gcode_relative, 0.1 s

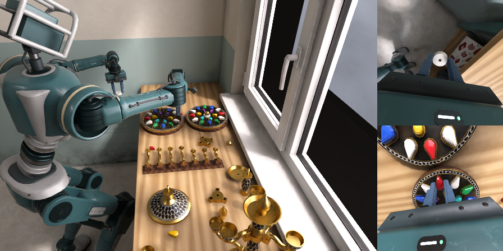R 578 -148 752, 0 0 -100, -72 -70 0, 19. L 540 279 752, 0 0 -100, 90 -43 1, 36. Base. Camera -339 -916 1505, 65 50 -57, 61 -79 0

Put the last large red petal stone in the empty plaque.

T1 G91 G1 X-0.7 Y2.1 Z-4.6 A0.0 B0.0 C0.0 S8.8
T2 G91 G1 X0.0 Y0.0 Z0.0 A0.0 B0.0 C0.0 S26.6
